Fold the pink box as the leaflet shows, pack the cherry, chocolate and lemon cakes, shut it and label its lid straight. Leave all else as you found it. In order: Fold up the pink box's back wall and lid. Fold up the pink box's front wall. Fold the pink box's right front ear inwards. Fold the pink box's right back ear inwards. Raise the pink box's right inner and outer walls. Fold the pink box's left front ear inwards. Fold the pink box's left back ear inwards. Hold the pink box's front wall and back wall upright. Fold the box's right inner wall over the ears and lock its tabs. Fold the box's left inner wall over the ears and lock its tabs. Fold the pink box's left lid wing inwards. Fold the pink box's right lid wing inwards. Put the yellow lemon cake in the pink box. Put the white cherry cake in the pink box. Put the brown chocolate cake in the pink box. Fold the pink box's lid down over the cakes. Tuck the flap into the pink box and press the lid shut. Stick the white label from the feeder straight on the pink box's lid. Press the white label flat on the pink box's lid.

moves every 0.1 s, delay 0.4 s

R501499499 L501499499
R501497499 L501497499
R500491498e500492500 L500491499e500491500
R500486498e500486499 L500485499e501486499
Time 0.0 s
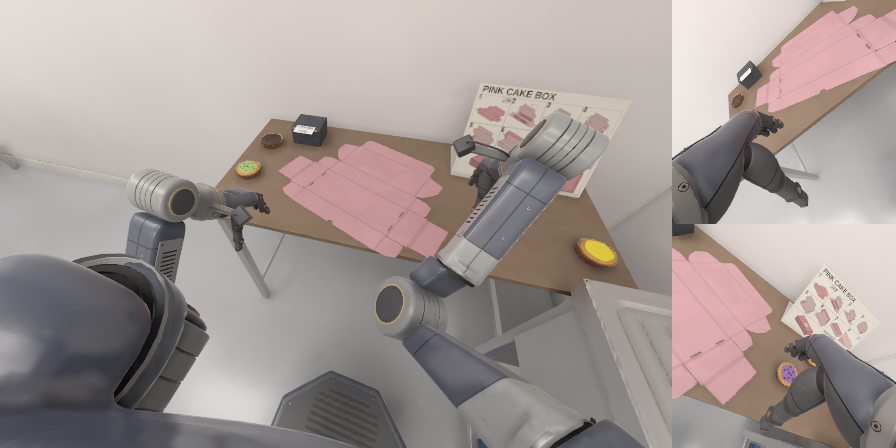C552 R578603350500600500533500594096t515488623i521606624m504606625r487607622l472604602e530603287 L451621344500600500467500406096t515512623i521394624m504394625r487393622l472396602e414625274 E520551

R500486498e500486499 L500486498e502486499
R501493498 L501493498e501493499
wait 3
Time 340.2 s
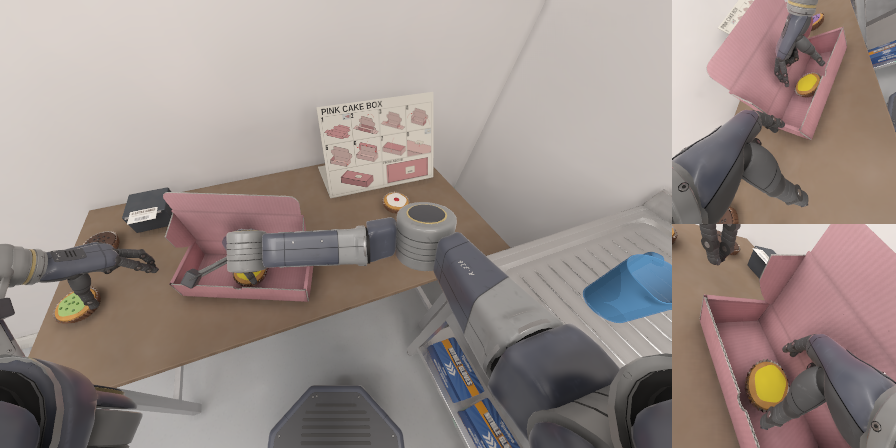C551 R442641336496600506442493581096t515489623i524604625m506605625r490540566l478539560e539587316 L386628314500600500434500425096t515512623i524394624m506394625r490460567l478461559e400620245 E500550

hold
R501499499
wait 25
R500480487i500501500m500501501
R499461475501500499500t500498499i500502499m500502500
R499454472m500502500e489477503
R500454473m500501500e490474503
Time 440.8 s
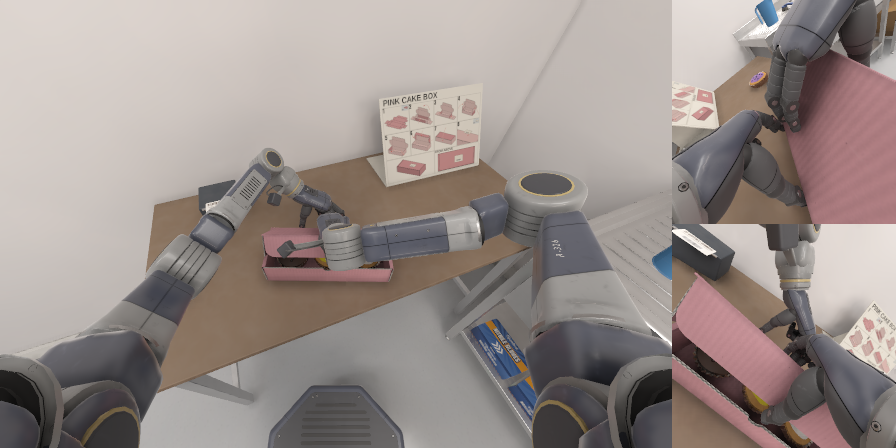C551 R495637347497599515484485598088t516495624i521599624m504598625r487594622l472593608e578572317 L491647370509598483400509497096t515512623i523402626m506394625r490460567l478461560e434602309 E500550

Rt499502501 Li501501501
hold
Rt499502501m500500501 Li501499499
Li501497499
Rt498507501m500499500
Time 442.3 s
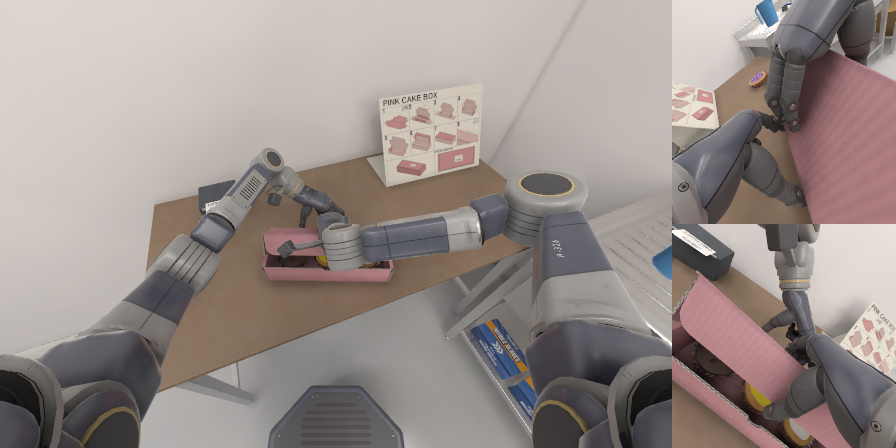C551 R495637348497599515484485598083t515500625i521598625m504598625r487593622l472593608e578572317 L491647370509598483400509497096t515512623i523402626m506394625r490460567l478461560e434602309 E500550

Rt499510501i500495501m500498500
Rt499507501
Rt499505501i500496501 Li501498500
R501498492501500500500t498503500 Li501499500
R501494481503500500500t498502500m500499500
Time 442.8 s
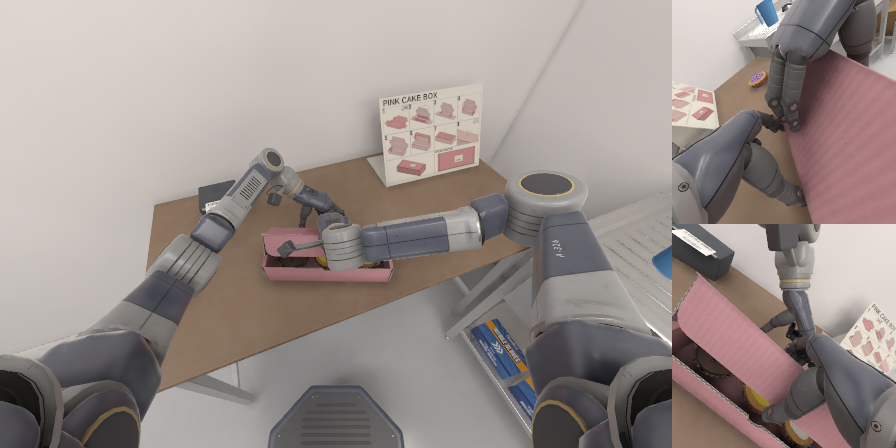C551 R495637347497599515484485598086t515497625i521599625m504598625r487593622l472593608e578572317 L491647370509598483400509497096t515512623i523402626m506394625r490460567l478461560e434602309 E500550

R501490474504500501500t498503500e498500500 Li500501500
R500489472504500501500t499503501e497497502 Li500495499
R500488473504500500500r501500500 Li500493498
R500486473504499500500t500503501
R500476480t501506501i500495501m500497501
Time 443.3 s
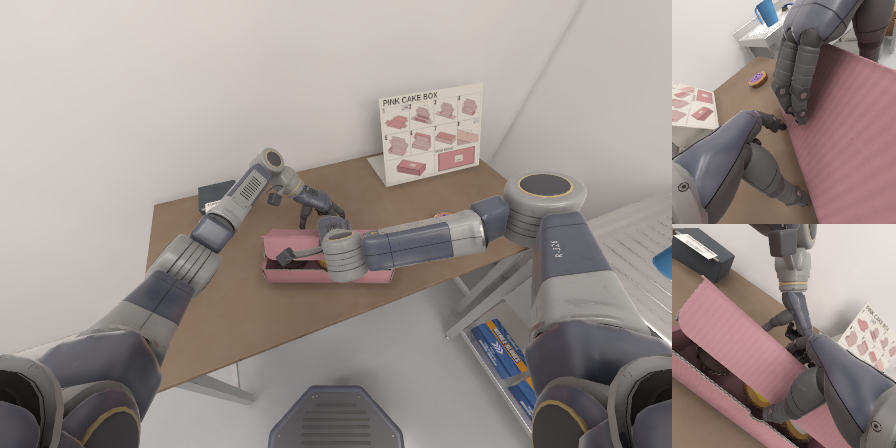C551 R495635343497598519484481597086t515498625i521600625m504598625r487594622l472593608e578572317 L491647369509598483400509497096t515512623i524401626m506394625r490460567l478461560e434602309 E500550

R500465491498500500500t501508500i499492501m500497500r500499500e503482501
R500460502495501499500t501505500i499496500m500499500r500502500l500505498e505477500
R500461510494500499500t500493499i500503500m500501500r500504500e508478498
R500469518495500499500i500505499
R500481525496500499500t500492499
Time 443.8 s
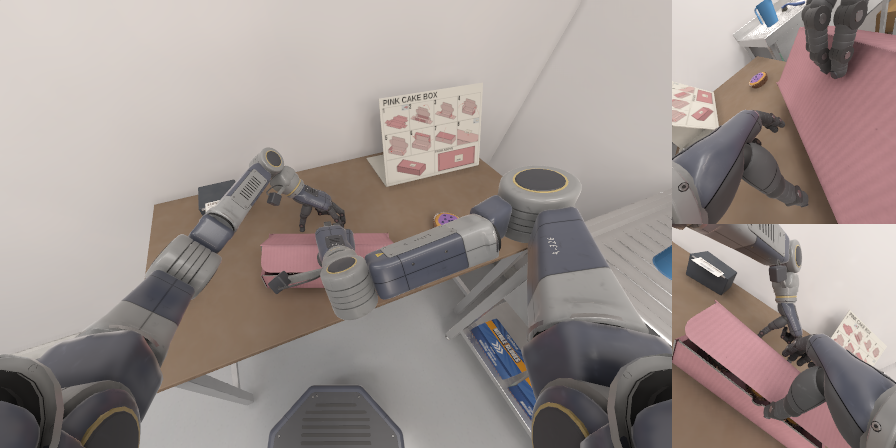C551 R496625331496597524484475596079t515502626i521595626m504596626r488594622l472593608e575571318 L491647370509598483400509497096t515512623i524394624m506394625r490460567l478461560e434602309 E500550

R499492519l500500501
hold
Rl500500501
R500499498
hold
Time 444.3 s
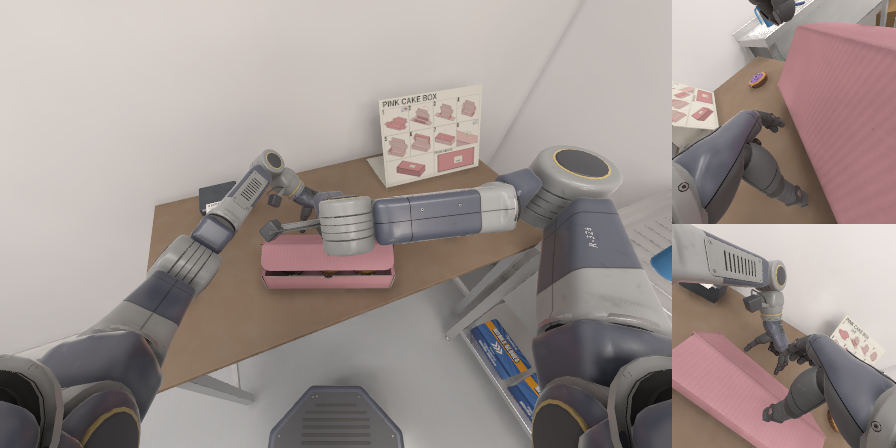C551 R495610339498599515484484598084t515497625i521596625m504597626r488598622l472598606e578562317 L491648370509598483400509497096t515512623i524394624m506394625r490460567l478461560e434602309 E500550

hold
Rl500499501
hold
Rl500499500
Rl500501500
R500499500
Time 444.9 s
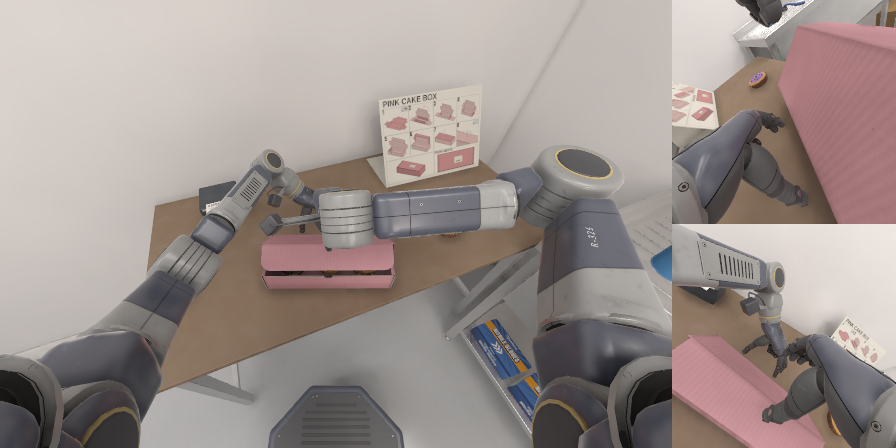C551 R495610340498599516484484597085t515497625i521597625m504597626r488598622l472597606e579562317 L491648370509598483400509497096t515512623i524394624m506394625r490460567l478461560e434602309 E500550

R500499501
hold
hold
hold
hold
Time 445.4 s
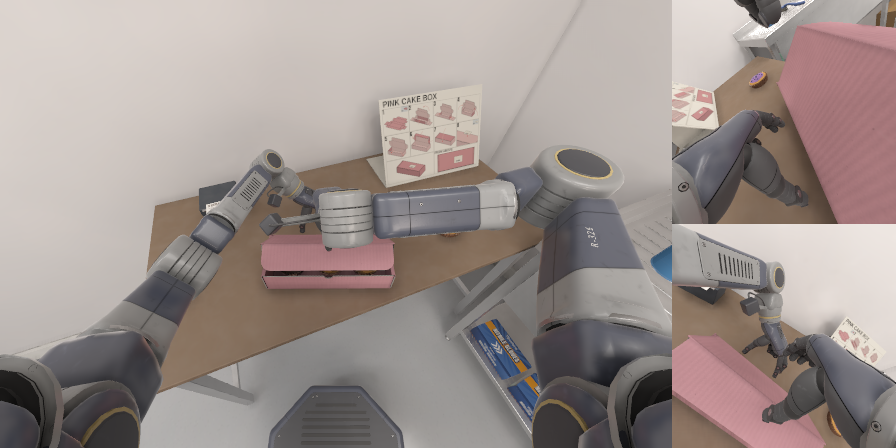C551 R495610340498599516484484597085t515497625i521597625m504597626r488598622l472597606e579562317 L491648370509598483400509497096t515512623i524394624m506394625r490460567l478461560e434602309 E500550

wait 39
R500507495 L499499495
R499516491 L498499491
R499518489 L497500490500499500500
R499518488500501500500 L496500490
R499518490e496509501 L496499490
R500518492e497508500 L497499491
R500519494501500501500e500508500 L499500494500499500500
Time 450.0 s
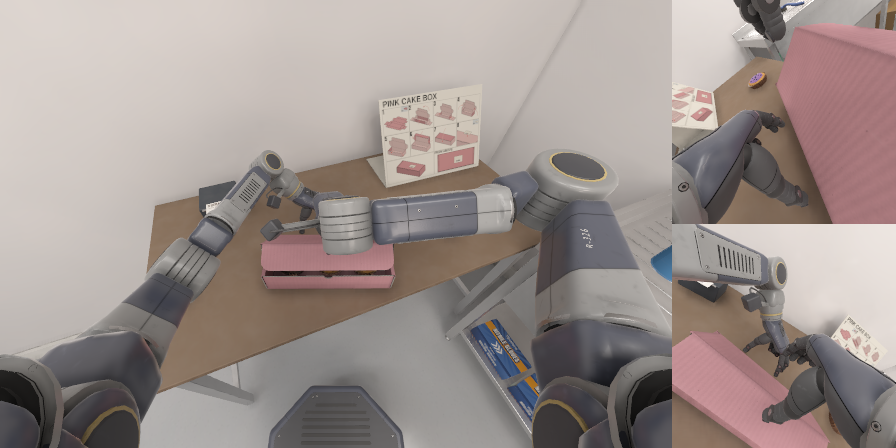C551 R495613339498599516484484597085t515497625i521597625m504597626r488598622l472598606e578564317 L490648368509598483400509497096t515512623i524394624m506394625r490460567l478461560e433604307 E500550

R500521496503500501500
R501520499505500500500
R501518501506500501500t500502500
R500514506506500501500
R501509511505500500500t500504500
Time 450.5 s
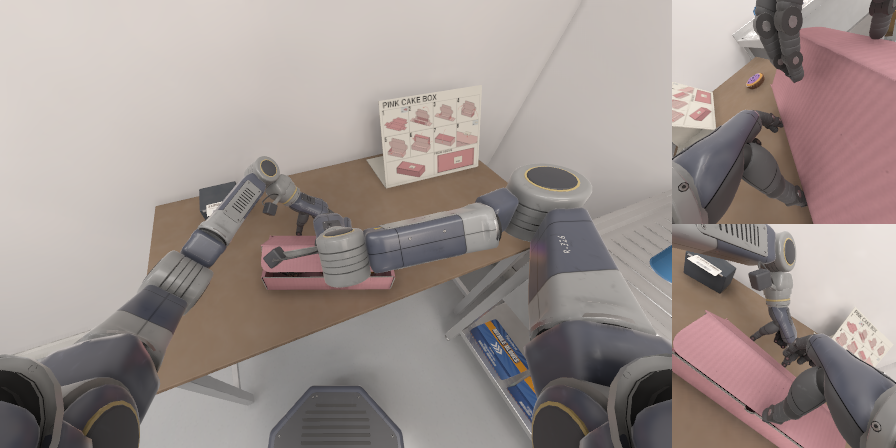C551 R495624335497599516485484598085t515496624i521597625m504597626r488598622l472598606e576570318 L489649364510598483401509495096t515512623i523394624m506394625r490460567l478461560e429607304 E500550

R501505512503500500500t500505501 Li501501500
R501502512502500501500t500506501e501498499 Li501502501
R501500508t499507501 Li501504501
Rt499509502 Li501505502
Rt499509502 Li501506502
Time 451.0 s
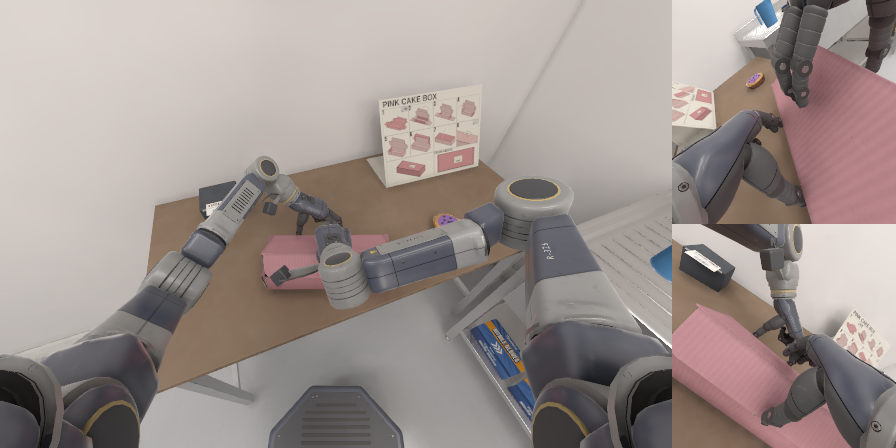C551 R495633337496597525485474596089t515493623i521597625m504597626r488598622l472598606e575575318 L489648364510598483401509495096t515512623i523394624m506394625r490460567l478461560e429607304 E500550

Rt499509502 Li502507502
Rt499509501 Li502507502
Rt499509501 Li502507502
Rt499509501 Li502507502
hold
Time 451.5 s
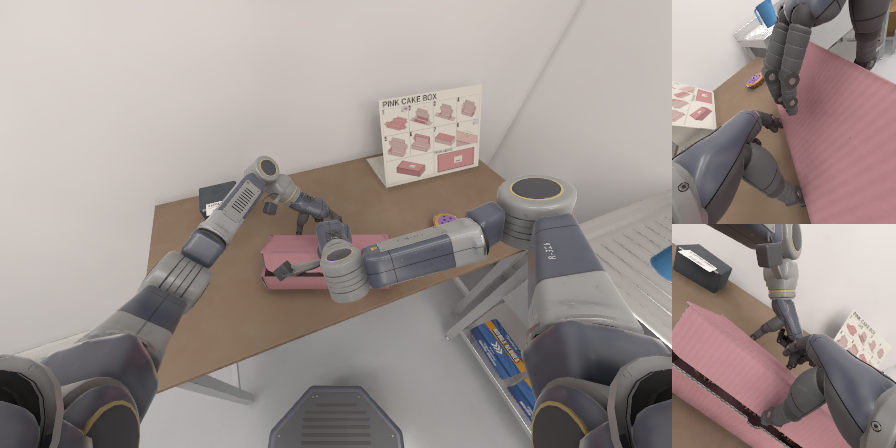C551 R495633340495596526485473595088t516494624i521597625m504597626r488598622l472598606e576574318 L489648364510598483401509495096t515512623i523396624m506394625r490460567l478461560e429607304 E500550

Rt498508501 Li502506501
hold
Li502505501
Li502505501
Li502506502
hold
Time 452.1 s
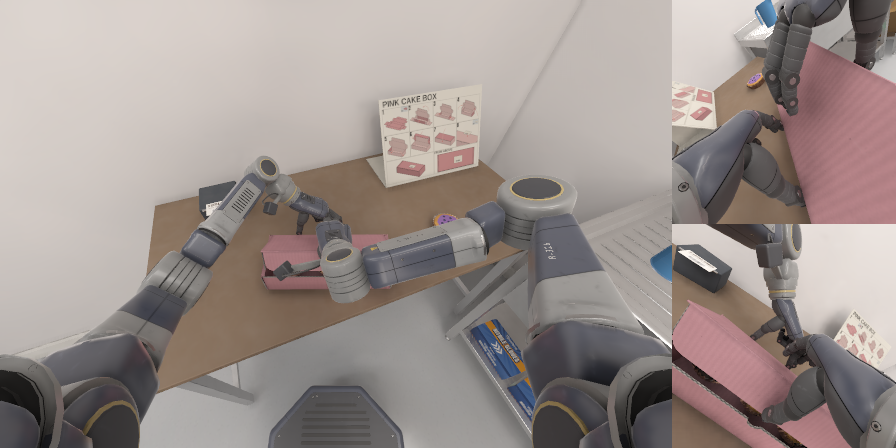C551 R495633340495596526485473595085t515497624i521597625m504597626r488598622l472598606e576574317 L489648364510598483401509494096t515512623i523401626m506394625r490460567l478461560e429607304 E500550

Li502506501
Li502505501
Li502503500
hold
Li503503500
Li503504501
Li502505502
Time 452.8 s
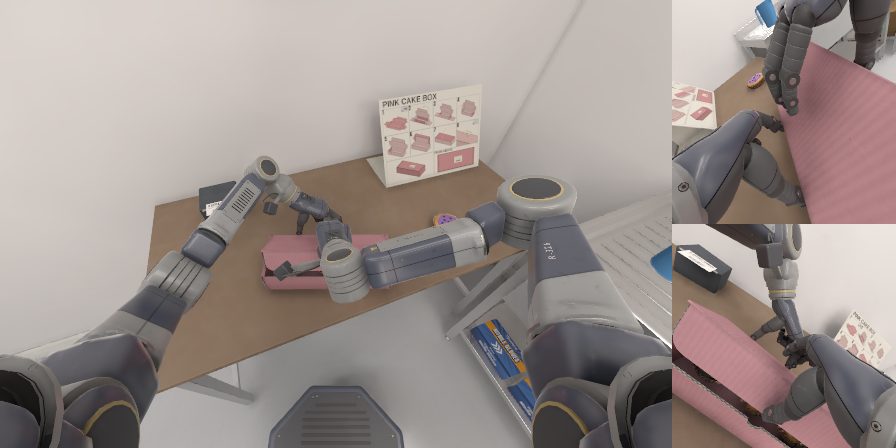C551 R495633340495596526485473595084t515497624i521597625m504597626r488598622l472598606e576574317 L489648364510598483401509494096t515512623i523402626m506394625r490460567l478461560e429607304 E500550

Rt499507501 Li502506502
Li502504501
Li502503500
Li502501500
hold
Rt499506501
hold
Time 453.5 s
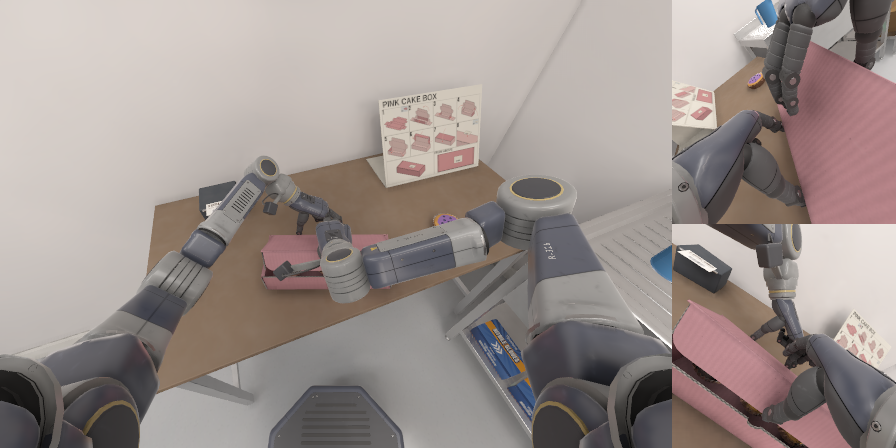C551 R495633340495596526485473595084t515497624i521597625m504597626r488598622l472598606e576574317 L489648364510598483401509494096t515512623i523403627m506394625r490460567l478461560e429607304 E500550

Li503502500
hold
Li502501500
Li502503501
Li502504501
Rt499506501 Li502504501
Li502503501
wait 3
Li502502500
hold
Li502501500
Rt499505500 Li502502500
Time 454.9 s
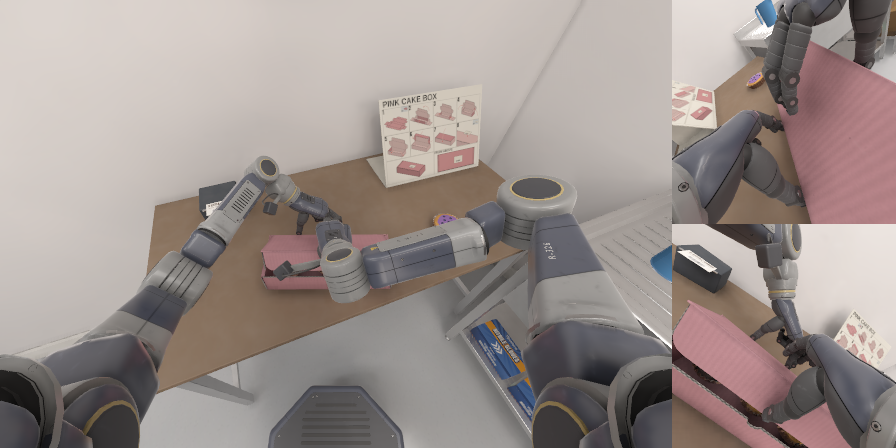C551 R495633340495596526485473595085t515497625i521597625m504597626r488598622l472598606e576574317 L489648364510598483401509494096t515512623i523402626m506394625r490460567l478461560e429607304 E500550

Li502503501
hold
R500501499501500500500
R500505497502500500500
R500508496502500500500
R500510495503500500500t499505501
R500510495504500500500
R500509495504500500500 Li502502500
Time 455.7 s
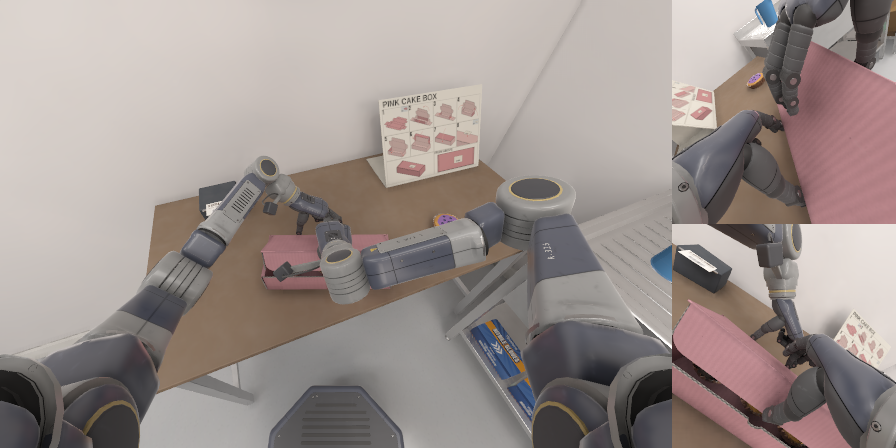C551 R495634340495596527485472595084t515497624i521597625m504597626r488598622l472598606e576575317 L489648364510598483401509494096t515512623i523402626m506394625r490460567l478461560e429607304 E500550

R500508495504500501500t500504501
hold
hold
hold
Li501503501
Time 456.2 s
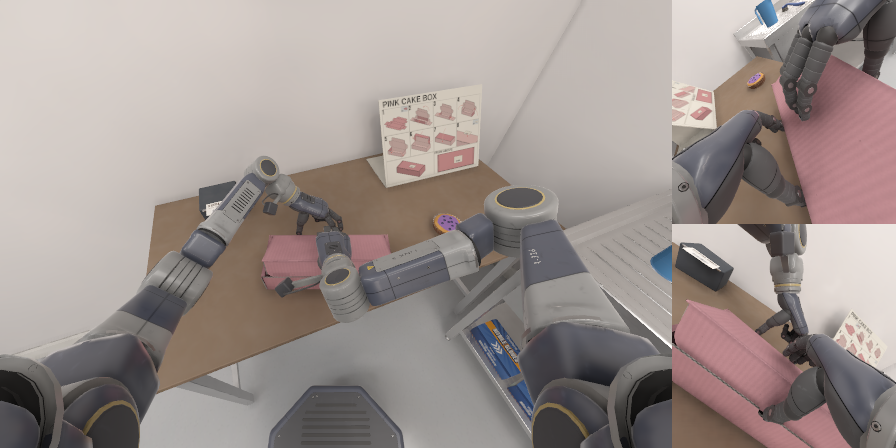C551 R494639338495594532485467593084t514498624i521597625m504597626r488598622l472598606e574579317 L489648364510598483401509494096t515512623i523402626m506394625r490460567l478461560e429607304 E500550

Rt501503500
Li501504501
hold
Rt501502501
Li501504501
hold
R500500499
Li501503501
Rt500503500
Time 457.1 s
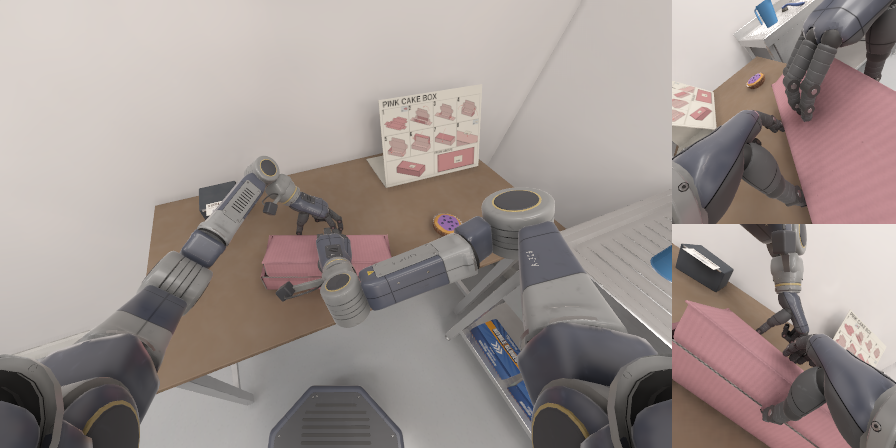C551 R494640338494594534486466593085t515497624i521597625m504597626r488598622l472598606e574580317 L489648364510598483401509495096t515512623i523403626m506394625r490460567l478461560e429607304 E500550

hold
Li502502500
Rt500502500 Li502501500
Li502500500
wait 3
Li501500500
hold
hold
Li501499499
hold
hold
L500499498
Li502501500
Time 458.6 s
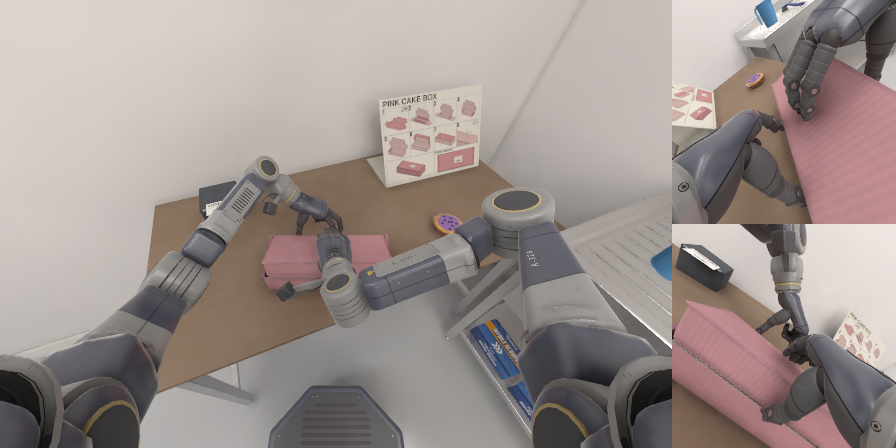C551 R495640338494594534485466593085t515497624i521597625m504597626r488598622l472598606e574580317 L489648364510598483401509495096t515512623i523401626m506394625r490460567l478461560e429607304 E500550

Li502502501
hold
Li501503501
Li501504501
Li501504501
Li501504501
hold
Rt500502501
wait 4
Li502502500
hold
Li502503501
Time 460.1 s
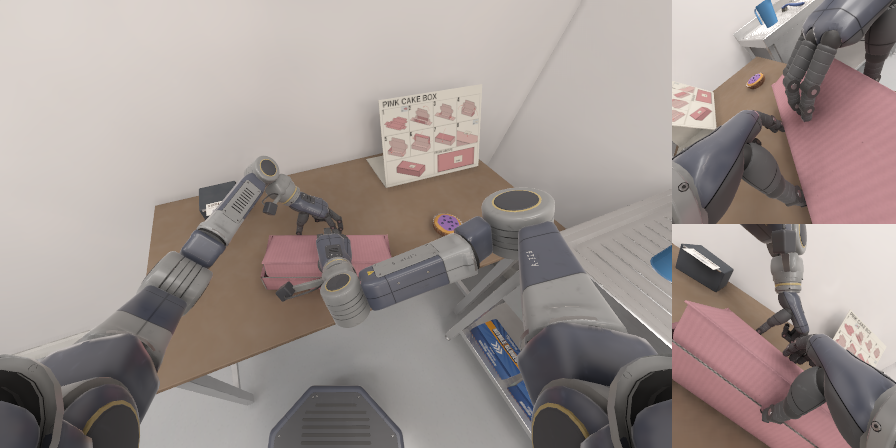C551 R494640338494594534486466593085t515497625i521597625m504597626r488598622l472598606e574580317 L489648364510598483401509495096t515512623i523403626m506394625r490460567l478461560e429607304 E500550

R499500498 Li502502501
R496500496499500499500e494498502
R494500492498500499500e492498503
R495499489500500500500
R496497486502500501500t500500499 Li500501500
R499495483504500501500t500499499
R500494481505500501500 Li500500499
R500494480504500500500t500498500 Li500499500
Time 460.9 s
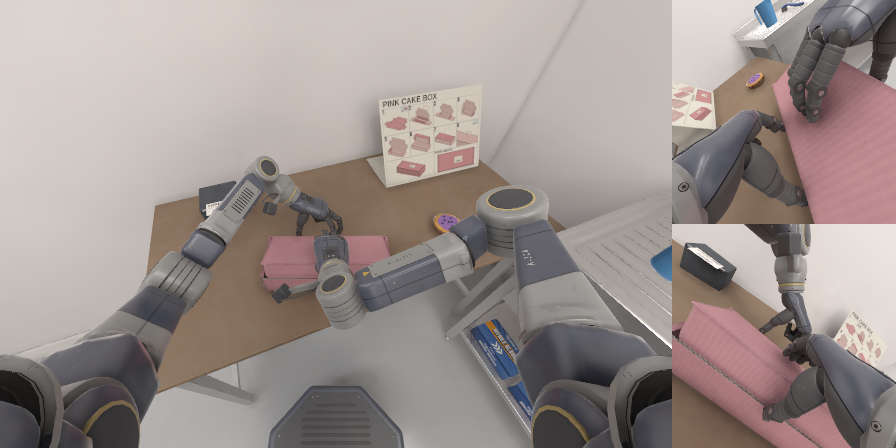C551 R493640335495595532485468593083t515498625i521597625m504597626r488598622l472598606e572580318 L489648364510598483401509495096t515512623i524403627m506394625r490460567l478461560e429607304 E500550

R500496481t500499500e491503501 Li499500500
R500502483496500499500e495502500 Li499502501
R500508487492500499500e501504499 Li500501500
R500513491490500499500e505505498 Li500495499
R501515494490500499500 Li501491498
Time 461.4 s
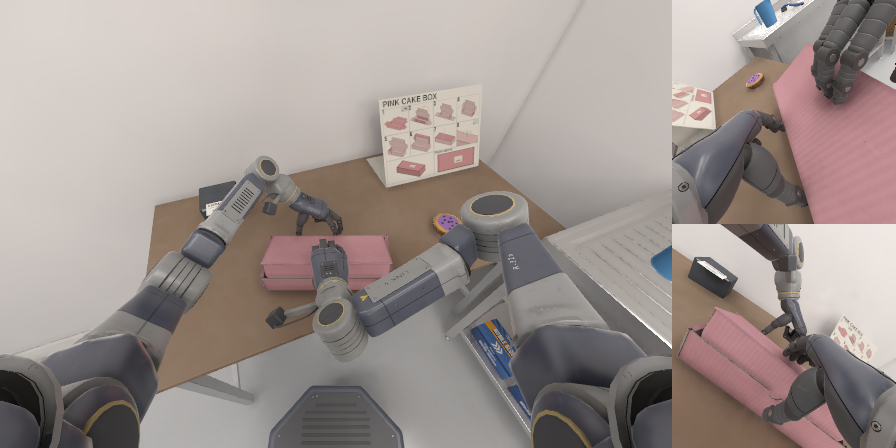C551 R492637326494592538486461591085t515497624i521597625m504597626r488598622l472598606e567583318 L489648364510598483401509495096t515512623i524403626m506394625r490460567l478461560e429607304 E500550

R501514495492500499500i501498501m500498500 Li500492498
R500511497494500499500m499497500 Li500495499
R500506498i500499500m499496500
Rm500495500
Rm500495500
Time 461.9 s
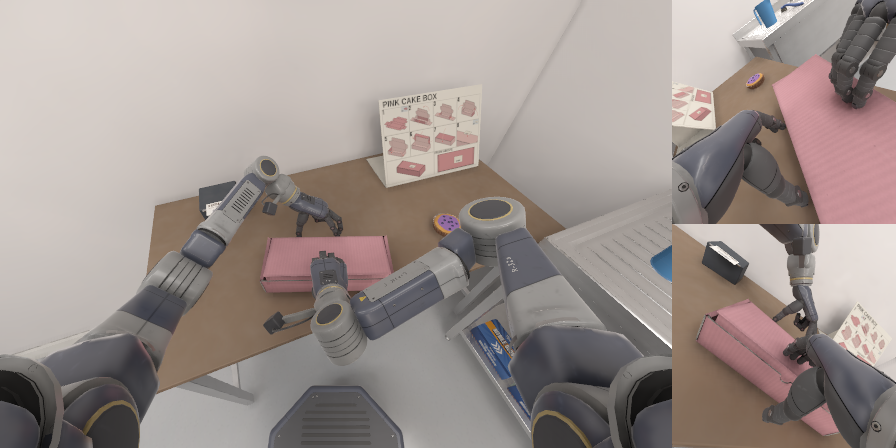C551 R492643321496597524485475596087t515497624i521598625m504599625r488598622l472598606e567586317 L489648364510598483401509495096t515512623i524397625m506394625r490460567l478461560e429607304 E500550

Rm500495500
Rm500495500
hold
Rm500495501
hold
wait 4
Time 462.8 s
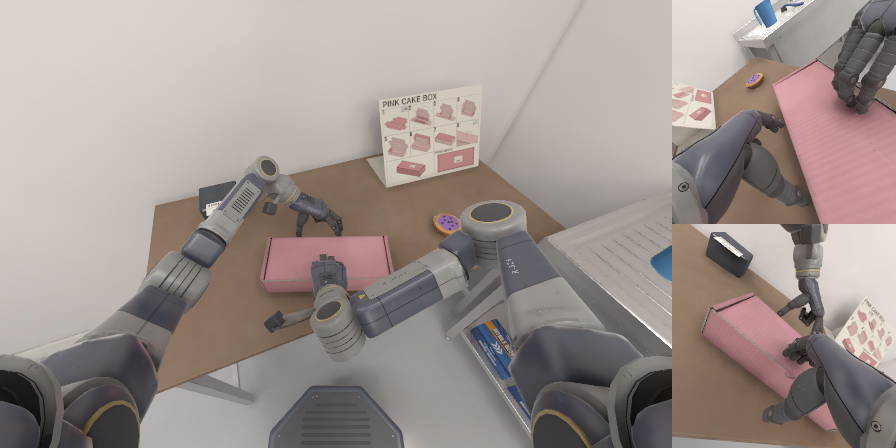C551 R492645320497598521485479597085t515497624i521596625m504597625r488598622l472598606e568587317 L489648364510598483401509495096t515512623i523394624m506394625r490460567l478461560e429607304 E500550

hold
hold
Rm501496500
hold
hold
Rm500497501
Rm500497501
hold
hold
hold
Rm500498500
hold
hold
hold
hold
hold
hold
Rm500499500
hold
hold
hold
hold
Rm500499501
hold
hold
hold
hold
Rm500499500
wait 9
Rm500499500
Rm499500500
Rm499500500
Rm500500501
Rm501500500
hold
hold
hold
hold
hold
Rm500500501
hold
hold
Rm499500500
hold
hold
hold
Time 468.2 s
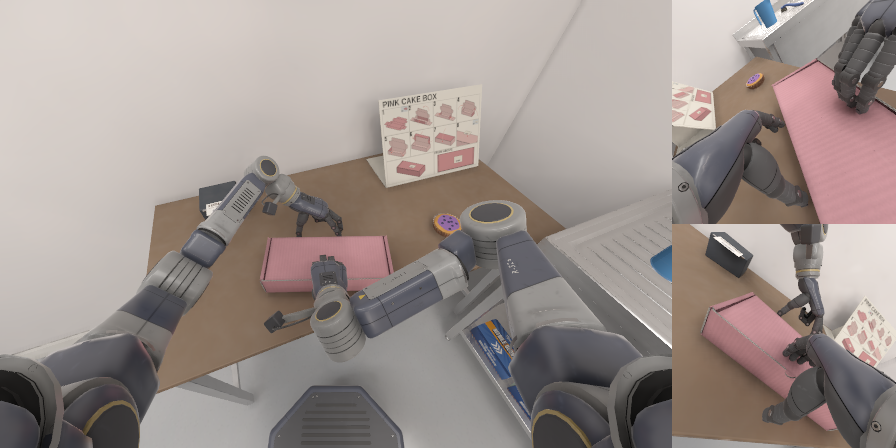C551 R492645320496598521485479597084t515497624i521596625m504597625r488598622l472598606e568587317 L489648364510598483401509495096t515512623i523394624m506394625r490460567l478461560e429607304 E500550

Rm500501500
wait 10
Rm500500501
hold
hold
hold
hold
Rm501501500
hold
hold
hold
hold
Rm500501500
hold
hold
hold
hold
hold
Rm499500499
hold
Rm499500500
hold
hold
hold
Rm500499500
hold
hold
hold
Rm500499501
hold
hold
hold
Rm501499500
hold
hold
Rm500499500
hold
Re507515493
Re513531485
Re514536480
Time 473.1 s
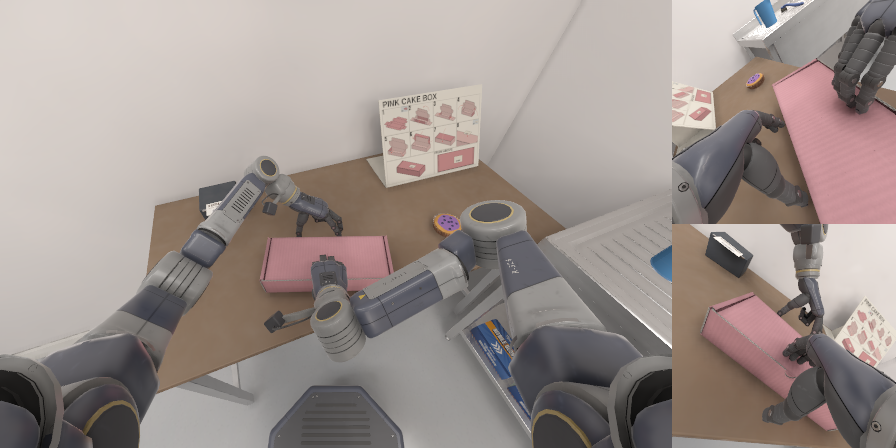C551 R493645320497598521485479597085t515497624i521596625m504597625r488598622l472598606e568587317 L489648364510598483401509495096t515512623i523394624m506394625r490460567l478461560e429607304 E500550

Re512535478
Re509534476
Re507534474
Re505533472
Re503531470
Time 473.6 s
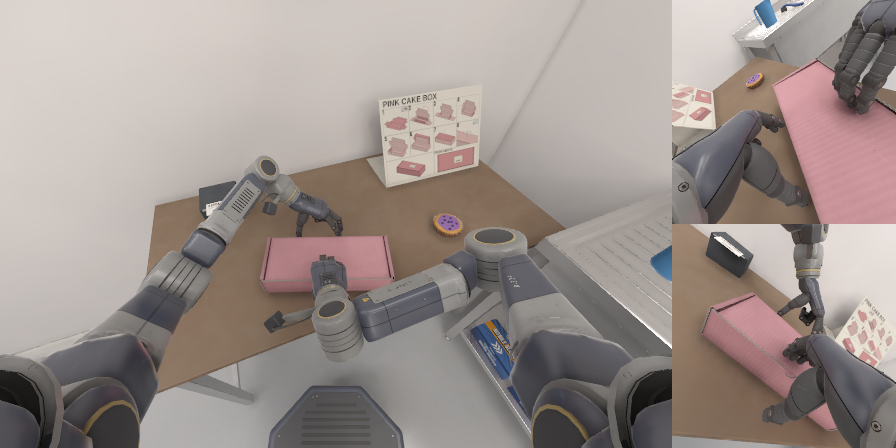C551 R492645320496598521485479597085t515497624i521596625m504597625r488598622l472598606e571598311 L489648364510598483401509495096t515512623i523394624m506394625r490460567l478461560e429607304 E500550

Re500529468
Re498528467
Re496526466
Re493524466 Lt500498501i500502501m500501500
R500493499m500498500e491516477 L500491501t500484502i500513501m500509500
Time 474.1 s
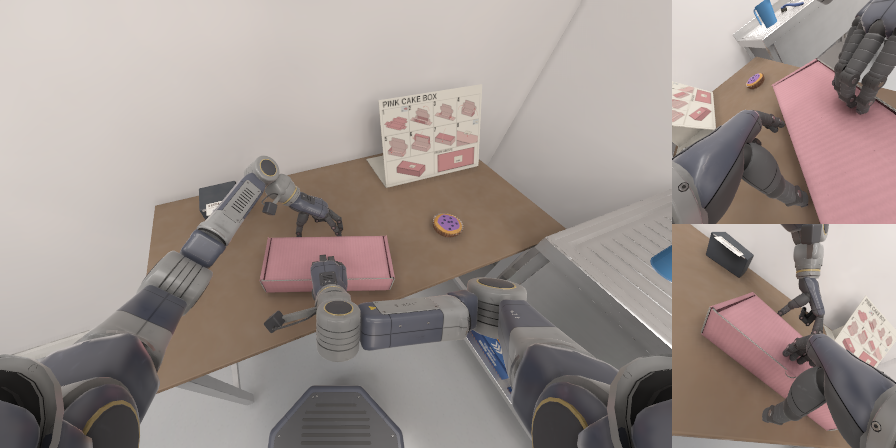C551 R492645320497598521485479597085t515497624i521596625m504597625r488598622l472598606e574616297 L489648364510598483401509495096t515512623i523394624m506394625r490460567l478461560e429607304 E500550

R500481498 L499477505t500482502i500516501m500512500
R504473498500498500500m500500501 L491468505m500512500
R509470499500494499500m500501500 L481466502501498500500t500489500i500511500m500512500
R516476500499490498500 L476471500503493499500t500488500i500512500m500512500
R523485503498487498500 L475480500505487498500t500487500i500512500m500512500
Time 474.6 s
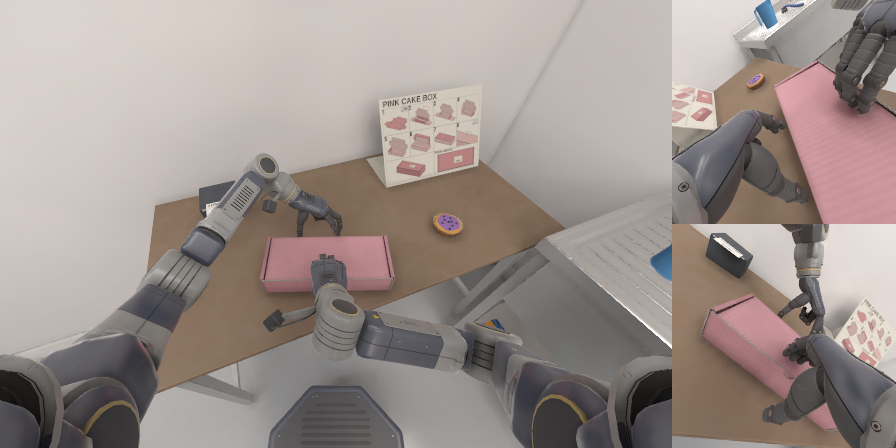C551 R492643320497598521485479597084t515497624i521596625m504596625r488598622l472598606e571629280 L489645365510598483401509495088t515504624i523403626m506399625r490460567l478461560e429607305 E500550

R526490504498485498500 L478489500506484498500t500489500i500511500m500512500
R527492504498484499500e539490487 L483495500507483498500t500491500i500511500m500512500e482516477
R527493504498484499500e539487487 L485497500507483497500t500498500i500505500m500511500
R527493504499485498500e536485486 L486498500507484497500t500497500i500504500m500505500
R526494504499484498500 L486499500507484497500t500499500m500501500
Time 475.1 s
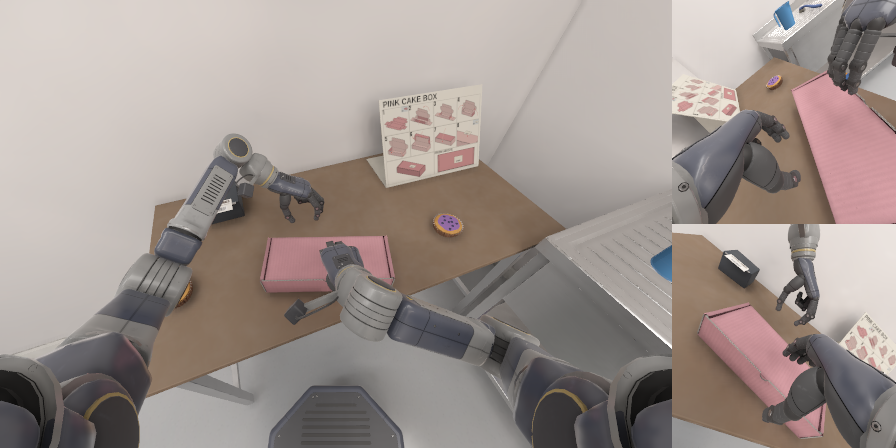C551 R501631321496598518468482593084t515497624i521596625m504597625r488598622l472598606e577626282 L478631367514599491402512482049t515484625i523422625m506418625r490460567l478461560e422606302 E500550

R526494504498484498500 L486500500507483497500t500491498i500505499m500502499r500500498l501500498
R527494506498485498500 L486500500507483498500t500499500i500501500m500501500r500500499l501500500
R527494507498484498500 L487500500507484498500t500493498i500503499m500504499r500500499l500500499
R527495510498484498500 L487500501507484497500t500502500i500498500m500500501r500500501l500500501
R526496512498484498500 L487500501507483497500t500502500
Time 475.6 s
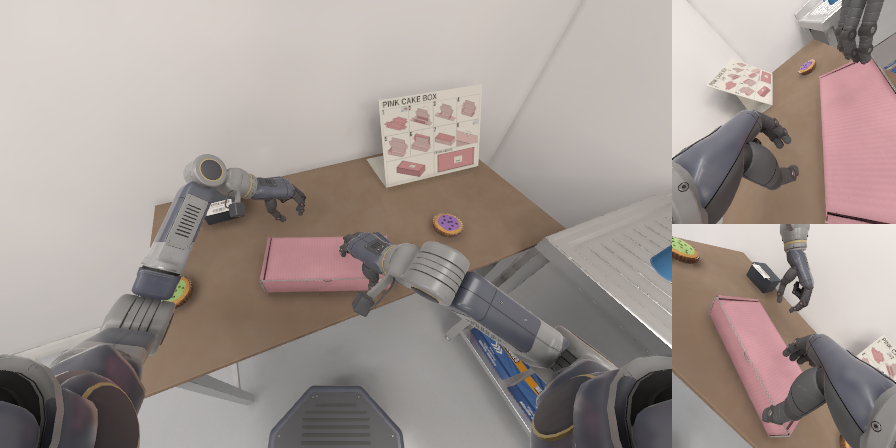C551 R515627324494599514441486579085t515497624i521596625m504597625r488598622l472598606e597619274 L469630368519598509414521454033t515477625i523430625m506429625r490460566l478461560e415616288 E500550

R526497516498484498500 L486500500507483498500
R527498519498484498500 L487500500507484498500
R527499520498484499500 L487500500507484498500
R527500521498484499500 L487500500507483497500
R527500522499484498500 L487500501508483497500
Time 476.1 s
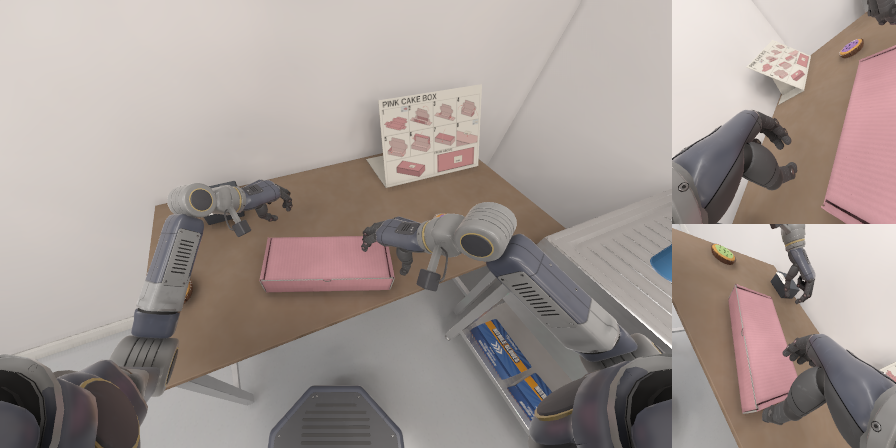C551 R530625330495600509419491558085t515497624i521596625m504597625r488598622l472598606e610608269 L462630370518594528434533432029t515475624i523431625m506431626r490460566l479461560e418626275 E500550

R527500523499484498500 L487500501507484498500
R527500523498484498500 L487500500507484498500
R527499522498484497500e498481524 L487500500507483498500
R527499522499484497500e496479525 L488500501507483497500
R526500522499484498500e493480526 L488500501508483497500
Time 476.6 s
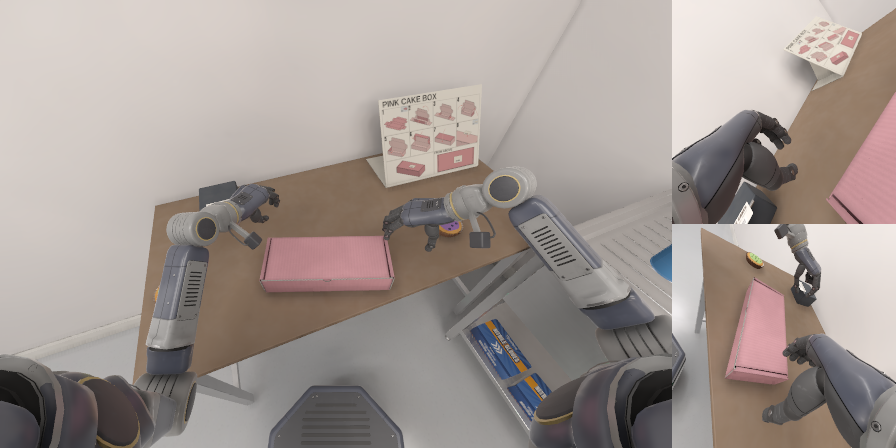C551 R545624342496600504405495531085t515497624i521596625m504597625r488598622l472598606e613601274 L454630371510588546460546421030t515476624i523431625m506430626r490460566l479461560e427634262 E500550

R519500516499489499500 L487500501508483498500
R508499507500495499500 L487501501507483498500
L486500501507483498500
L487500500507483497500
L487500501507483497500
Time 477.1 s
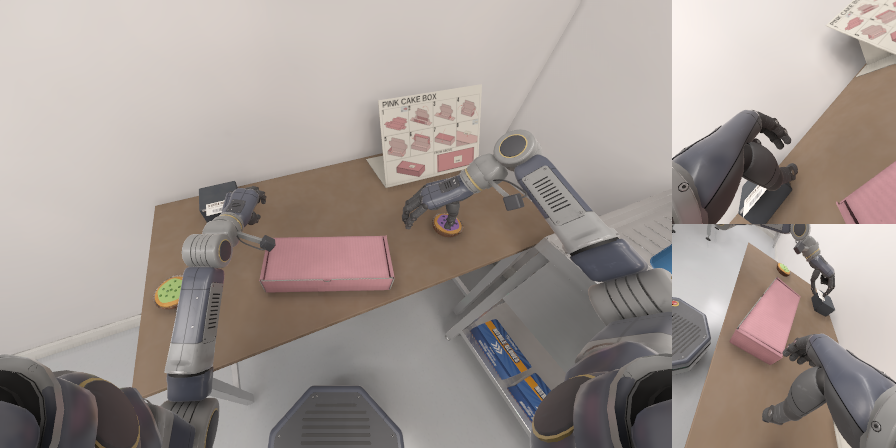C551 R560625355499600500400499501085t515497624i521596625m504597625r488598622l472598606e611590287 L446630372497581559489558419030t515476624i523431625m506430626r490460566l479461560e438638252 E500550

L487501502507483498500
L490500501506488499500
L495499500503495499500
hold
hold
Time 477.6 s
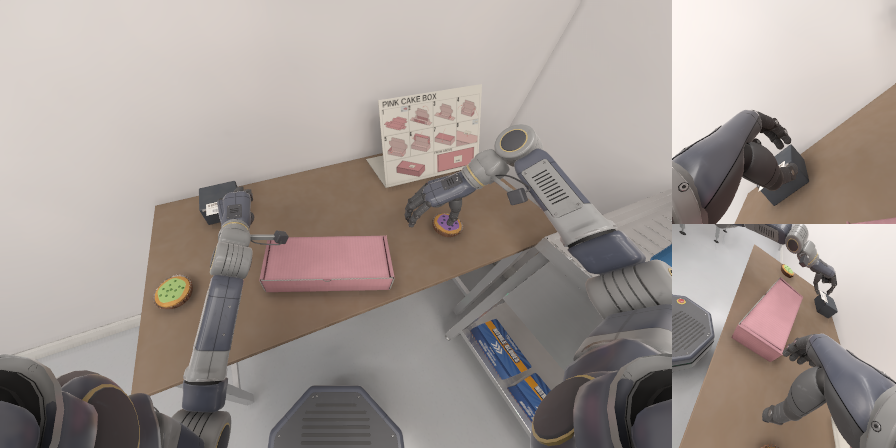C551 R561624356500600500400500499085t515497624i521596625m504597625r488598622l472598606e610589289 L439630374481573566517568429030t515476624i523431625m506430626r490460566l479461560e444639248 E500550

hold
Ri500501500m500499500
Rt500497500i498504500m500484496r500490500l500498501
Rt500494500i496507500m500463483r500468492l502480504
Rt500492499i495507499m501452461r501445465l506450492
Ri496505499m502465458r502455448l507444466
Rt500497499r502477455l505464453
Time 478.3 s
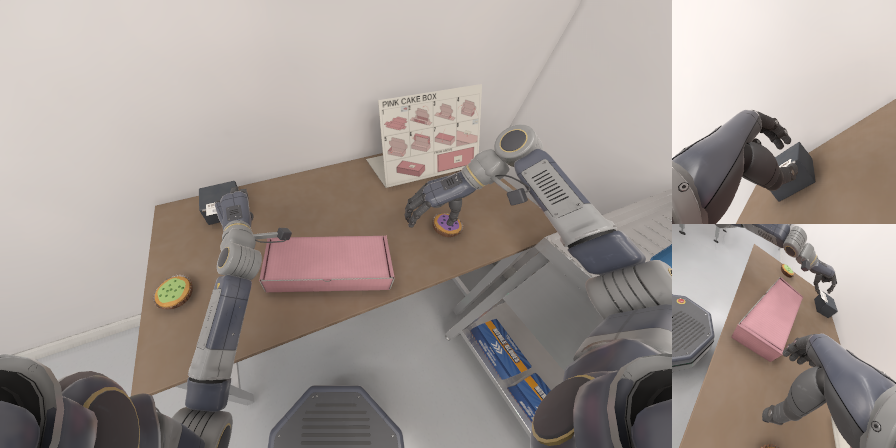C551 R561624356500600500400500499085t515497624i521596625m504597625r488598622l472598606e611589289 L437630374477571567523571433030t515476624i523431625m506430626r490460566l479461560e444639249 E500550

Rr501496481l501490466
Rm500499494l500500485
Rm500500495r500500498l501500496
Rr500500498l501500498
Rr500500498l501500498
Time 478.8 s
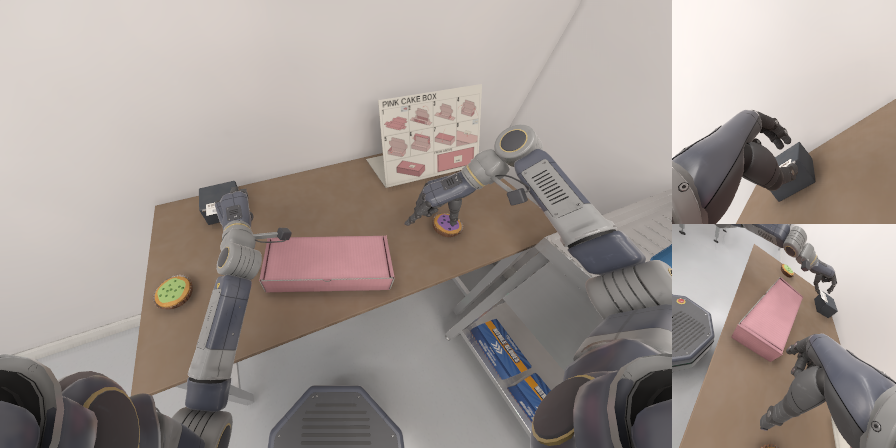C551 R561624356500600500400500499071t515489623i515605624m506545581r490540573l479538577e610589289 L437630374477571567523571433030t515476624i523431625m506430626r490460566l479461560e444639249 E500550

Rr500500498
hold
B499504501
Rl500501499 B496515502
B493530504
B490541506
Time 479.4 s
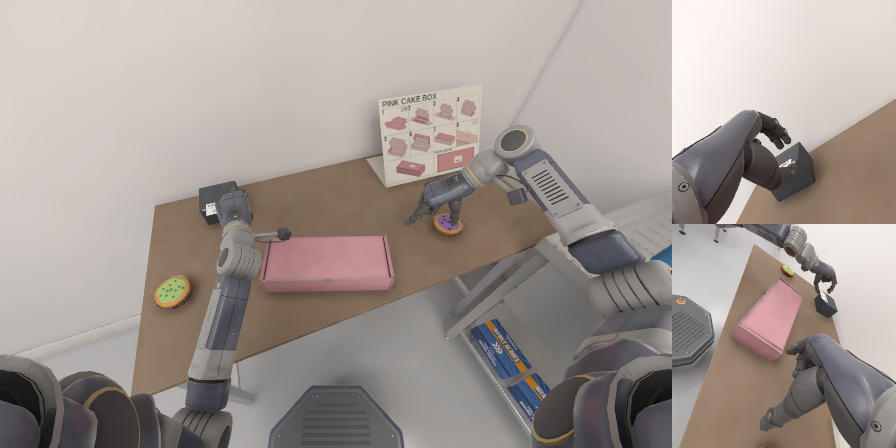C551 R561624356500600500400500499071t515488623i515604624m506544574r490540567l479538561e610589289 L437630374477571567523571433030t515476624i523431625m506430626r490460566l479461560e444639249 E500550

B489543507
B491535506
B495520503
hold
hold
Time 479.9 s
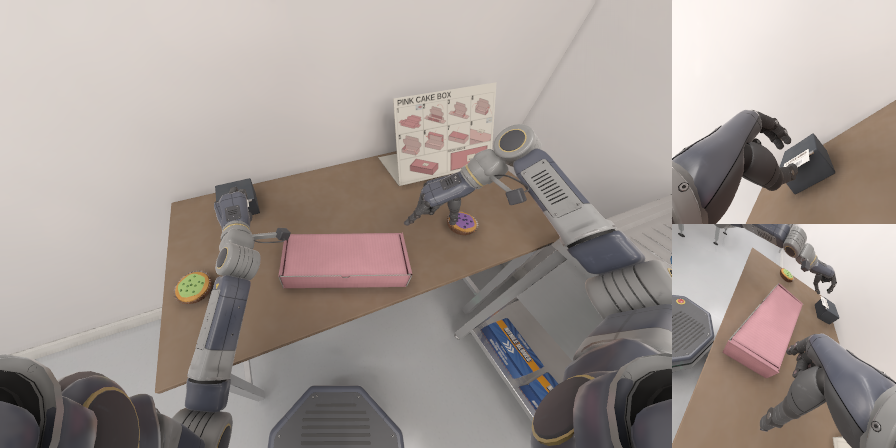C551 R560624356500600500400500499071t515488623i515604624m506544574r490540567l479539560e612589289 L436630374477571567524571433030t515476624i523431625m506430626r490460566l479461560e446639249 E500550

hold
hold
hold
hold
hold
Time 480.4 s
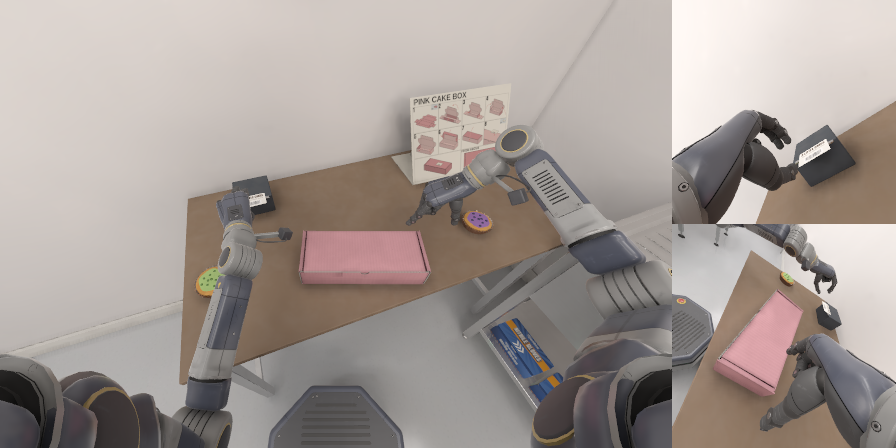C551 R562625356499600499400499499071t515488623i515604624m506544574r490540567l479539560e609589289 L437630374477571567523571433030t515476624i523431625m506430626r490460566l479461560e443639249 E500550

hold
R501500499
hold
hold
hold
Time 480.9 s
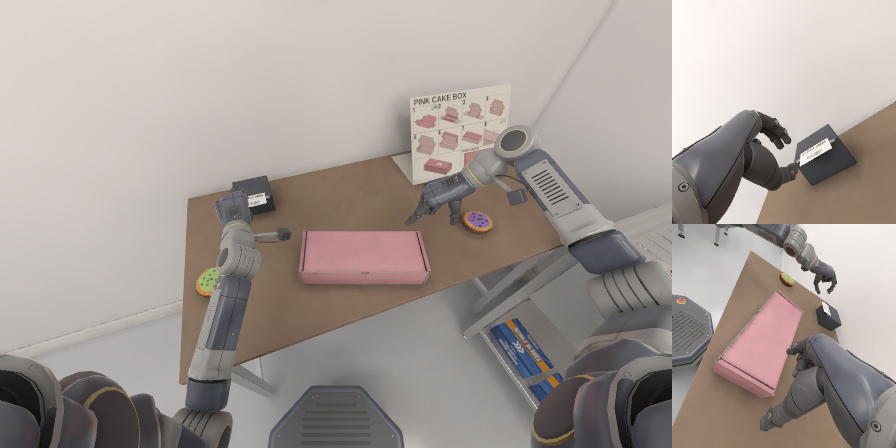C551 R561624356500600500400500499071t515488623i515604624m506544574r490540567l479539560e611589289 L437630374477571567523571433030t515476624i523431625m506430626r490460566l479461560e445639249 E500550

hold
hold
hold
hold
hold
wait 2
